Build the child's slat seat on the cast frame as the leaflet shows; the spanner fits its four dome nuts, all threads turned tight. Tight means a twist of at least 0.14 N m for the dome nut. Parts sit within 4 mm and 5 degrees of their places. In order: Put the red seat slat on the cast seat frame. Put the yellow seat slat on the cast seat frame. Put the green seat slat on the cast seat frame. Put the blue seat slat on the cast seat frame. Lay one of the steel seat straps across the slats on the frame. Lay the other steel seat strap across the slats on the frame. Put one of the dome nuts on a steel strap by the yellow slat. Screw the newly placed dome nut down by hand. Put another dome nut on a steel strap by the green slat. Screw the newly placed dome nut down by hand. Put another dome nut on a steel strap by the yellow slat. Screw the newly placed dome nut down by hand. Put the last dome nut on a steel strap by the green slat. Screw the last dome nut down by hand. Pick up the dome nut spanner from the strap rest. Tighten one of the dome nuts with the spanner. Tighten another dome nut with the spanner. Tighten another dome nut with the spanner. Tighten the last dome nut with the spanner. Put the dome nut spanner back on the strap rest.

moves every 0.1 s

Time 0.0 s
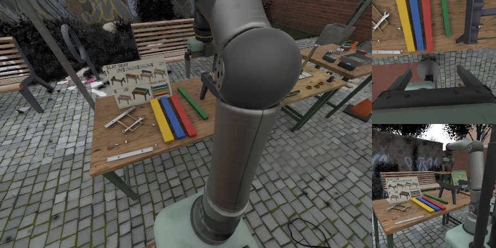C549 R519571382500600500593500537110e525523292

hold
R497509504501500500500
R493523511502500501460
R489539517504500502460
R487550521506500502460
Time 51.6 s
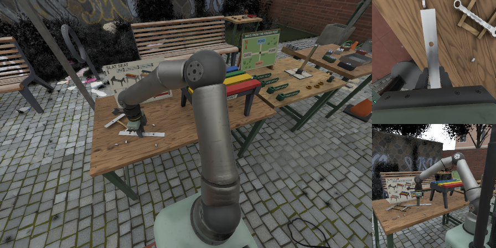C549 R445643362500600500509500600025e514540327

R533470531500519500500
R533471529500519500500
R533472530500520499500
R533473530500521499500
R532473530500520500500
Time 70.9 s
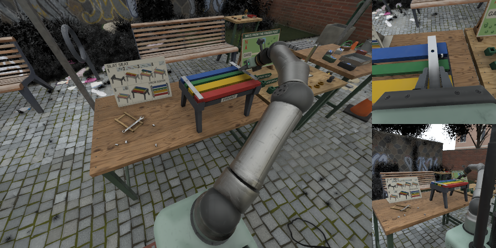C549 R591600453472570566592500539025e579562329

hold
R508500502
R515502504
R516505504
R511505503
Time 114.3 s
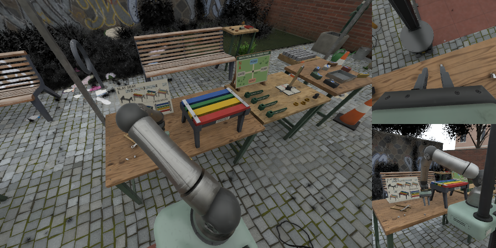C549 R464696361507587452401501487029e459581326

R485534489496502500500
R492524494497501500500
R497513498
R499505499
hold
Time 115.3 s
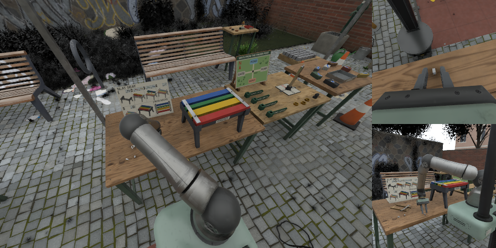C549 R459711357511585448402500480029e456593329

R501509500500494500500
R500507500500496500500
hold
R500501500500499500500
R500500500501499500471
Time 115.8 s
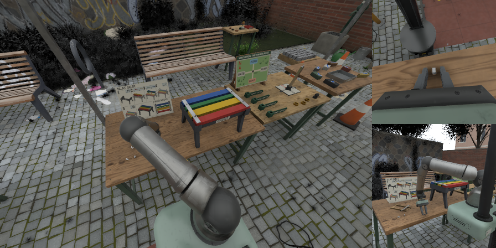C549 R459714357514584448404500473029e455596329

hold
hold
hold
hold
hold
R502487503502500501500
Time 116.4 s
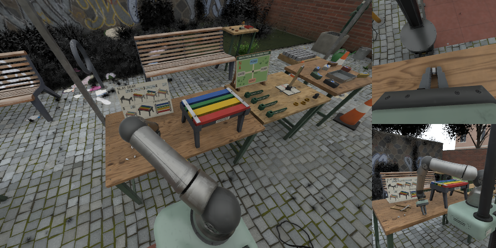C549 R459714357515585449404500473014e455596328

R506473507506499502500
R514463515511497503500
R520459521515496504500
R524458526518496506500
R525460527519495507500
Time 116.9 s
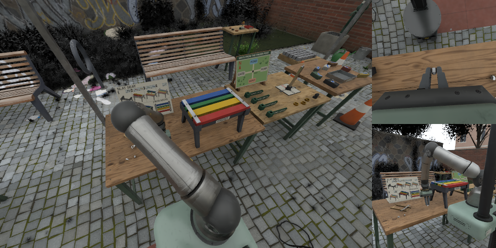C549 R467695367510595471405500468014e459573322

R525462529520495507500
R525464530521495507500
R525465530522494509500
R525465530522494510500
R524465530522495510500
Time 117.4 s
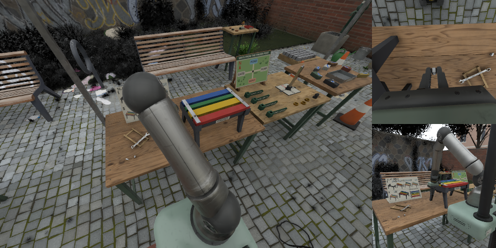C549 R481675383494599511409500458014e478549317

R523466531521495510500
R522468529519495510500e558474503
R521471527518495510500e555481503
R520472527517495510500
R522471529517495510500
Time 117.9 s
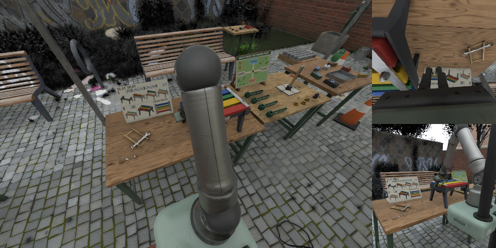C549 R493658398475586544413500450014e509535318

R523471532517495510500
R525471536518495511500
R526474540517495511500
R523484542515496510500
R516496537512497508500
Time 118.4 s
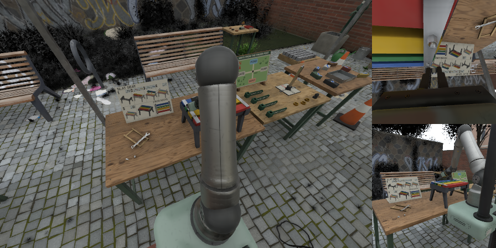C549 R506644418455563564418500443014e520538325

R507507526509497506500
R500511514506498504500
R498507506
hold
hold
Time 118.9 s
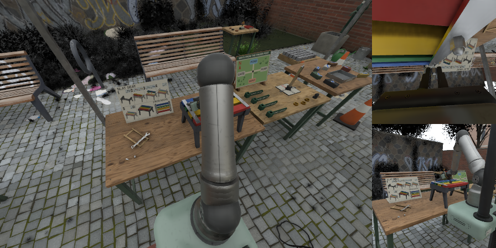C549 R508647426449553568420500440014e522544333

hold
R495502505
R491502511
R490503512
R493503509
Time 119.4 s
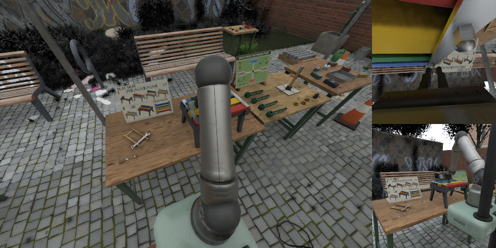C549 R505648430449553568420500440014e520546335

R496504505
R499504501
R500504500
R500505500
hold
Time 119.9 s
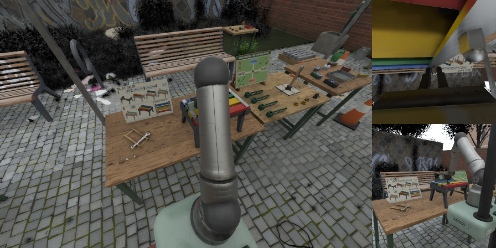C549 R504650431450553568420500440014e520548336

hold
R499502499500500500510
R499502499500500500509
hold
hold
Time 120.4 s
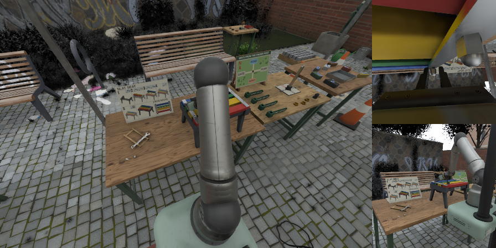C549 R504650431450553568420500440023e520548336

R500499500496497497500
R499498501490492493500
R499497501486487488500
R500498501484483484500e484505502
R500499500484481481500
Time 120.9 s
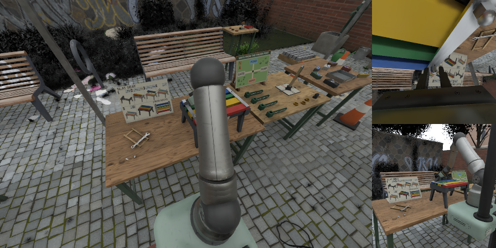C549 R504649431451576543435500424023e517548336

R499501500484479479500
R501502499485477476500
R501503499487476475500
R500503499489474474500
R501503499492472474500
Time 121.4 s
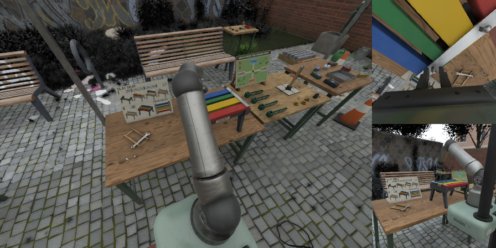C549 R504650431482598505476500403023e503560343

R501503500496468477500
R501503500500459486500
R501502500501452494500
R501500500500449498500
R499500500500448499500
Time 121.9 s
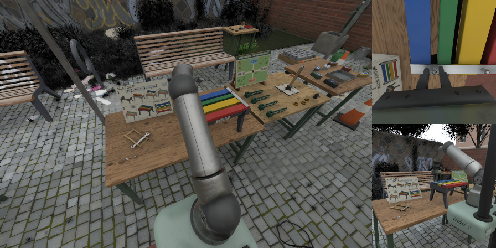C549 R504651431501600499557499418023e500564345

R499500500500447500500
R500500499500447501500
R501500500500447501500e510497501
R500500500500446500500
R499500500500446500500
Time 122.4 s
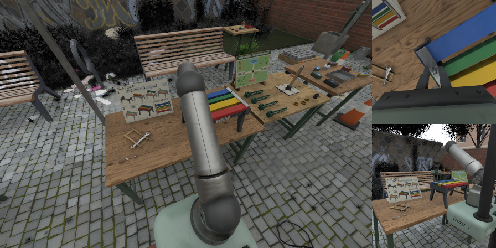C549 R504651431500600500600500506023e506562346

R500500500500447500500
R500500500499447500500
R500500500499447500500
R500500500500447500500
R500500500500446500500
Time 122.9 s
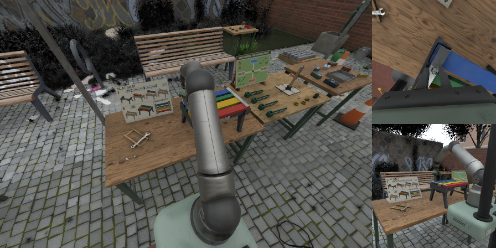C549 R504651431500600500556500583023e513561347

R499500500500446500500
R500500500500447501500
R501500500500448501500
R501500500500453500500
R500500500500463500500
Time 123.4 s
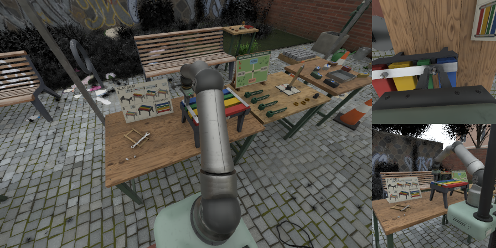C549 R504651431500600500456500590023e521562348

R499500500500475500500
R500500500500489500500
R500500500500497500500
hold
hold
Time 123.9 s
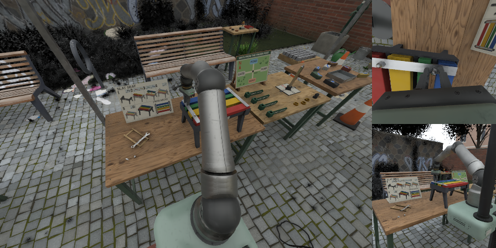C549 R504651431500600500442500581023e522562348

R500500500500501500477
hold
hold
hold
R499500500500509500500
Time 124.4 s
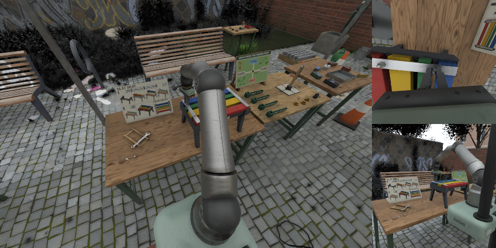C549 R504651431500600500444500583012e522562348

R499500500500531500500
R499500500500550500500
R499500500500557500500
R500500500500558500500
R500500500500558500500
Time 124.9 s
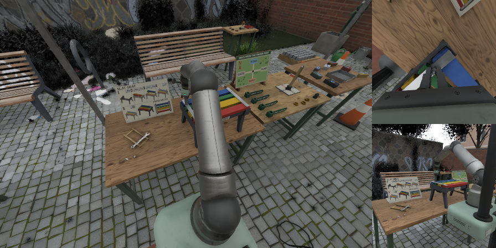C549 R504651431500600500536500593012e517561347

R500500500500557500500
R499500499500557499500
R499500499500558499500e482502498
R499500499500558500500
R499500499500557500500
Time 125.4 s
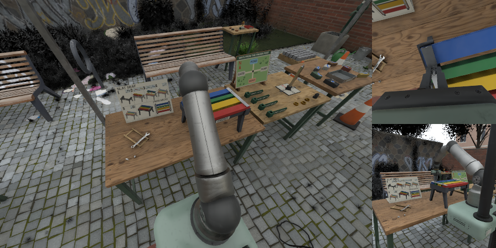C549 R504651431500600500598500521012e508562346

R499500499500557500500
R499500499500558500500
R499500499500558500500
R498500499500557500500
R498500499500557500500
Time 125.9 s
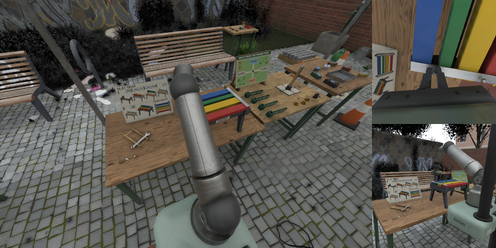C549 R504651431500600500555500416012e501564345

R498500499500558500500
R498500499500558500500
R498500500500558500500e483508499
R498500500500557500500
R498500500500557500500
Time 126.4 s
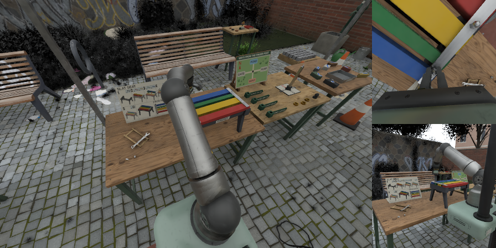C549 R504651431500600499460500408012e494568345

R498500500500558500500
R498500500500558499500
R498500501500557499500
R498500501501548500500
R498500501501526500500
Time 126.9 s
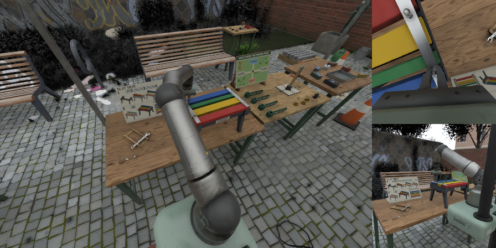C549 R504651431500600500400500493012e488572345

hold
hold
R499500501500500500510
R499500501500500500509
hold
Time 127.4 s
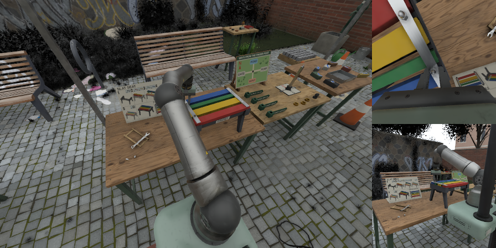C549 R504651431500600499400500496021e488572345

hold
R500500500500498500500
R500500500500479500500
R500500500500456500500
R501500500500444500500
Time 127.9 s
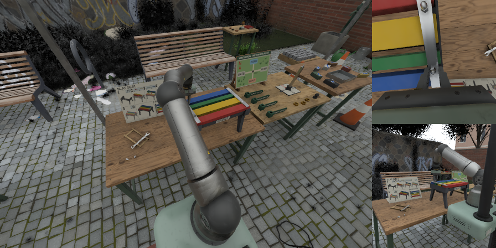C549 R504651431501600500411500454021e489571345

R501501500500441500500e510493500
R500500500500441501500
R500500499499442501500
R500499500500441500500
R500500500500441500500
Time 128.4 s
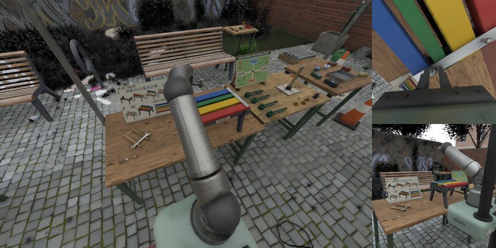C549 R504651431500600500504500400021e496566345

R500500500500442500500
R501500501500441500500
R500500500500441500500
R500500500499442500500
R500500500499441500500e511497501
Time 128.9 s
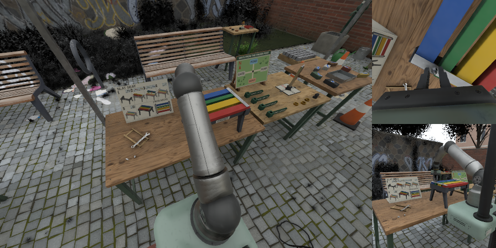C549 R504651431501600500591499460021e504563346

R500500500500441501500
R500500499500442501500
R500500500500442500500
R499500500500441500500
R500500500500441500500
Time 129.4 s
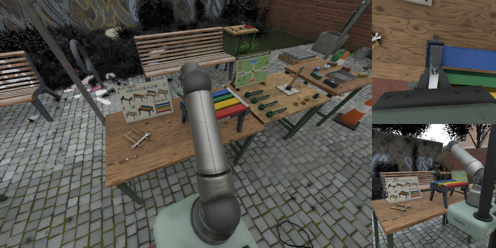C549 R504651431500600500576500565021e511562346

R501500500500441500500
R500500500500441500500
R500500500500442500500
R500500500500442500500
R500500500500441500500
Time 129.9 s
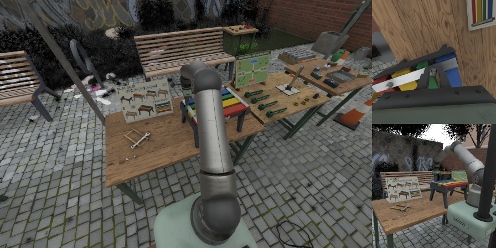C549 R504651431500600500474500597021e519562348

R500500500500441500500
R500500500500441500500
R500500500499441500500e510503502
R500500500499442500500
R500500500500443500500
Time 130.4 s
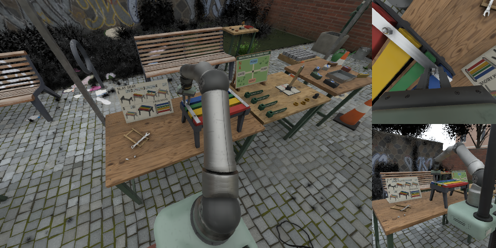C549 R504651431501600499402501519021e526563349

R501500500500461501500
R500500500500485501500
hold
hold
R500500500500501500479
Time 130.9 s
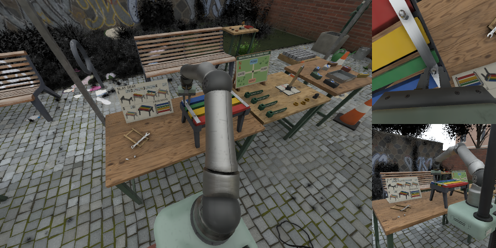C549 R504651431500600500400500495018e529564349

hold
R499500500500500500500
hold
R499500500500501500500
R499500500500520500500
R499500500500544500500
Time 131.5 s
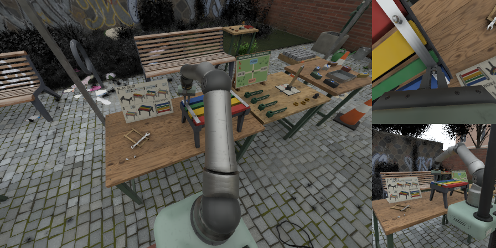C549 R504651431500600500400500508012e528563349

R499500500500556500500
R499500500500559500500
R499500500500559500500
R499500500500559499500
R499500500500559499500
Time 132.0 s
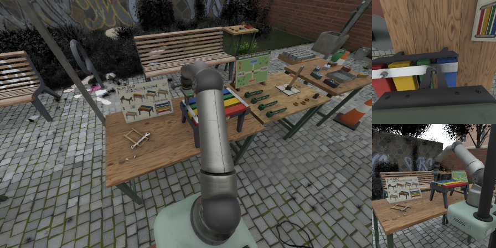C549 R504651431500600500472500596012e521562348

R499500500500559500500
R499500500500559500500
R499500500500559500500
R499500500500559500500
R499500500500559500500
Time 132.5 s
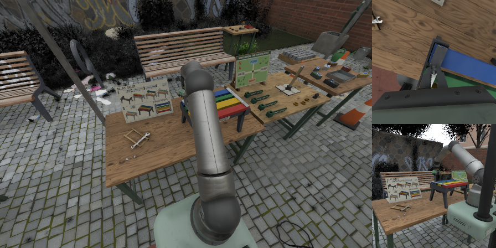C549 R504652431500600500574500567012e513562347

R499500500500559500500
R499500500500559500500
R499500500500559499500
R499500500500559499500e482505498
R499500500500559500500
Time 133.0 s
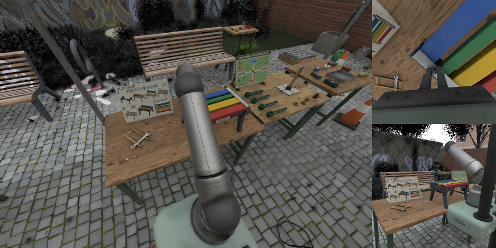C549 R504651431500600499592500462012e505563346

R499500500500558500500
R499500500500558500500
R499500500500559500500
R499500500500559499500
R499500500500559499500
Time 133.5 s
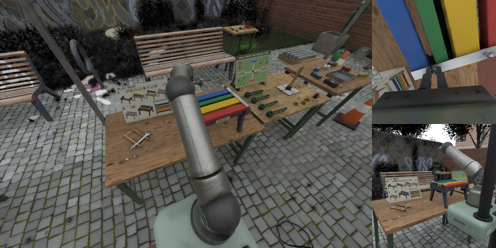C549 R504651431500600499506499400012e498566345

R499500500500559500500
R499500500501559500500
R499500500500559499500e484510499
R499500500500558500500
R499500500500559500500
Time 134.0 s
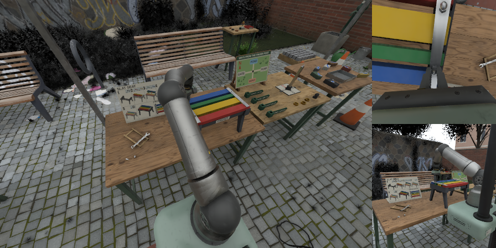C549 R504652431500600500413500451012e491570345

R499500500500558500500
R499500500500538499500
R499500500500515500500
hold
hold
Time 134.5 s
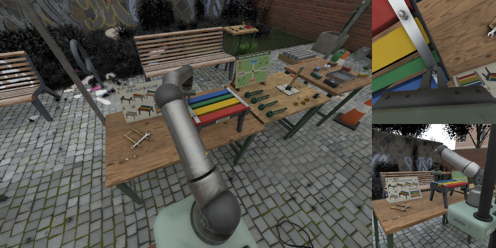C549 R504652431500600499400500496012e488572345

R499500500500499500510
R499500500500499500509
hold
hold
R500500500500498500500
